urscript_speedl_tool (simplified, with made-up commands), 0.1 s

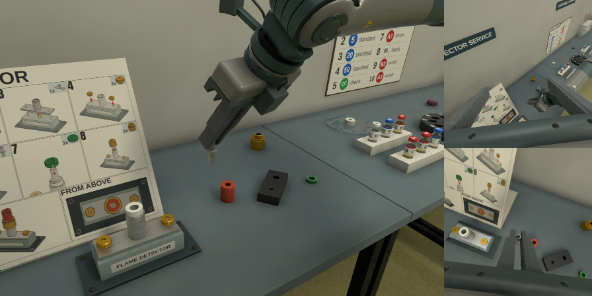R -10 233 486, -41 81 41, 70 -1 71, 11. L -96 -188 320, 13 55 82, 99 -5 -12, 128. Camera 402, 1 46 89, 100 -3 0

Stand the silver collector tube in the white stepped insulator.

right: speedl(in_tool([0.040, -0.278, 0.034, 0.26, -0.01, -0.39]), a=5)
right: rq_move(254)
left: speedl(in_tool([0.000, 0.000, 0.000, 0.00, 0.00, 0.00]), a=5)
left: rq_move(0)
